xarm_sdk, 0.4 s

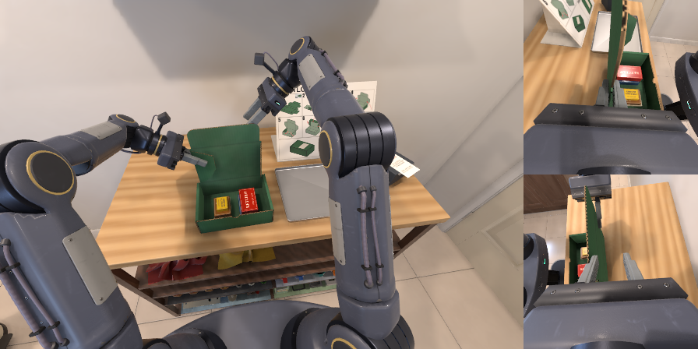R 592 -48 279, -1 68 -74, 100 0 -2, 45. L 548 106 174, -1 -82 -58, -100 0 1, 7. Base. Head -8 47. Camera 53 -11 624, 67 -10 -73, -14 -99 0
right.set_servo_cartesian([592.0, -47.7, 279.4, -178.7, -42.5, 89.0])
right.set_gripper_position(351)
left.set_servo_cartesian([548.0, 105.9, 174.4, 178.7, -54.9, -88.9])
left.set_gripper_position(54)
base.move(0.0, 0.0, 0.0)
head.move(-8.0, 47.0)

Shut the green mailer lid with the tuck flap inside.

right.set_servo_cartesian([577.8, 6.3, 281.1, -179.0, -42.0, 89.2])
right.set_gripper_position(352)
left.set_servo_cartesian([548.5, 105.6, 174.1, 178.5, -54.9, -88.8])
left.set_gripper_position(4)
base.move(0.0, -0.1, 0.0)
